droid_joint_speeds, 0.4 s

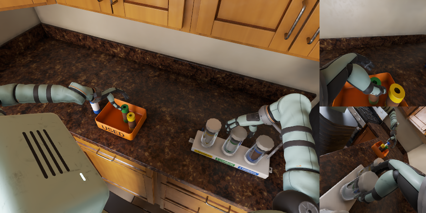R joints 82 63 -60 60 164 -116 -42, 548 -306 176, 0 0 -100, -17 99 0, 63, tips 13 1 105, 18 77 105, 4 77 106. L joints 59 87 -59 125 64 -35 111, 497 185 141, 14 -70 -70, -98 -20 1, 56, tips 12 -4 104, 17 -73 105, 3 -74 105. Torso joints 270. Base. Camera 78 -210 777, 57 29 -77, 46 -89 1

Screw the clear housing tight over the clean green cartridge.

[-0.13, -0.06, 0.23, -0.01, -0.12, -0.07, 0.13, 0.34, 0.000, 0.017, 0.000, 0.000, -0.017, 0.000, 0.000, -0.015, 0.000, -0.02, -0.02, -0.01, -0.01, -0.04, 0.01, 0.01, 0.31, 0.000, 0.000, 0.000, 0.000, 0.000, 0.000, 0.000, 0.000, 0.000, 0.009, 0.000, 0.000, 0.000]
